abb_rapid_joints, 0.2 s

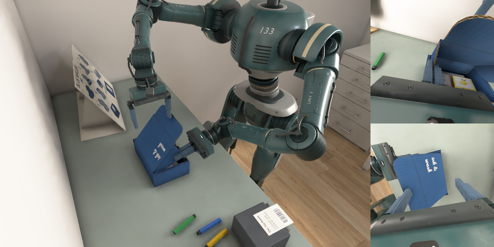R joints 106 20 -111 81 111 -70 -23, 524 -50 220, 3 16 -99, 98 -20 -1, 110. L joints 63 29 -111 109 -26 -76 110, 500 47 103, 95 -20 -25, -20 -98 1, 2. Torso joints 453. Base. Camera 886 565 770, -49 -60 -63, -77 64 0
T_ROB_R: MoveAbsJ [105.5,20.0,-110.5,80.7,111.2,-69.6,-23.0], vmax, fine, tool0;
T_ROB_R: g_MoveTo 110.0;
T_ROB_L: MoveAbsJ [63.1,29.0,-111.3,109.5,-26.0,-76.1,109.9], vmax, fine, tool0;
T_ROB_L: g_MoveTo 2.3;
Set_torso [453.3];
Set_base [0.0,0.0,0.0];

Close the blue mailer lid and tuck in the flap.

T_ROB_R: MoveAbsJ [105.9,20.1,-112.3,83.3,111.0,-67.3,-21.3], vmax, fine, tool0;
T_ROB_L: MoveAbsJ [63.0,29.1,-111.3,109.4,-26.2,-76.0,110.2], vmax, fine, tool0;
T_ROB_L: g_MoveTo 0.4;
